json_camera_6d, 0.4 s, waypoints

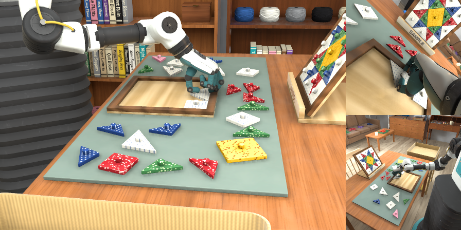R 90 -59 1140, 3 92 39, 100 0 -7, 12, tips 18 27 107, 18 65 107, 7 44 70, -10 41 61, -22 40 55. Base. Camera 414, -3 -92 -39
{"arm": {"position": [0.090, -0.059, 1.140], "rotation": [0.061, -0.393, 0.918, 0.998, -0.002, -0.068], "gripper": 0.012, "thumb": [0.018, 0.027, 0.107], "index": [0.018, 0.065, 0.107], "middle": [0.007, 0.044, 0.070], "ring": [-0.010, 0.041, 0.061], "little": [-0.022, 0.040, 0.055]}, "base": [0.000, 0.000, 0.000]}

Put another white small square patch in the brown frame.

{"arm": {"position": [0.095, -0.082, 1.138], "rotation": [0.044, -0.394, 0.918, 0.999, -0.008, -0.051], "gripper": 0.011, "thumb": [0.018, 0.029, 0.107], "index": [0.018, 0.066, 0.107], "middle": [0.007, 0.044, 0.074], "ring": [-0.010, 0.041, 0.065], "little": [-0.022, 0.040, 0.057]}, "base": [0.000, 0.000, 0.000]}
